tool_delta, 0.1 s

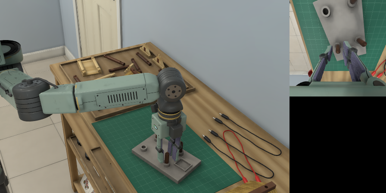R 74 719 753, 0 100 0, 88 0 48, 30. Base. Camera 779, 1 56 83, 100 -1 0

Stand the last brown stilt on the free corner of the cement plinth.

R503502472500500501500 B500500500
